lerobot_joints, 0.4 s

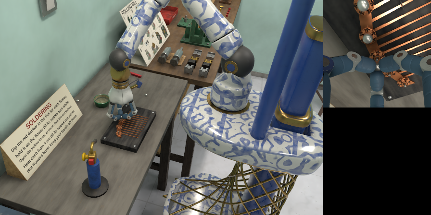R joints 18 44 47 118 -51 40 -61, 435 140 46, -1 1 -100, -55 84 1, 6, tips 0 -11 132, 10 5 132, -10 5 131. Torso joints 542. Base. Camera 59 994 821, 20 -77 -61, -95 -30 6
{"j1.pos": 18.1, "j2.pos": 44.0, "j3.pos": 47.1, "j4.pos": 118.4, "j5.pos": -50.5, "j6.pos": 40.4, "j7.pos": -60.8, "grip.pos": 4, "thumb_x.pos": 0.0, "thumb_y.pos": -10.9, "thumb_z.pos": 131.5, "index_x.pos": 10.3, "index_y.pos": 5.2, "index_z.pos": 131.8, "middle_x.pos": -9.6, "middle_y.pos": 5.2, "middle_z.pos": 131.3, "t1.pos": 542.1, "forward.pos": 0.0, "left.pos": 0.0, "turn_left.pos": 0.0}

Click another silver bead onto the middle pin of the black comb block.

{"j1.pos": 16.6, "j2.pos": 45.5, "j3.pos": 45.1, "j4.pos": 118.2, "j5.pos": -52.3, "j6.pos": 38.9, "j7.pos": -59.5, "grip.pos": 0, "thumb_x.pos": 0.0, "thumb_y.pos": -2.1, "thumb_z.pos": 125.1, "index_x.pos": -3.4, "index_y.pos": -1.0, "index_z.pos": 121.7, "middle_x.pos": 3.0, "middle_y.pos": -1.3, "middle_z.pos": 121.3, "t1.pos": 542.0, "forward.pos": 0.0, "left.pos": 0.0, "turn_left.pos": 0.0}
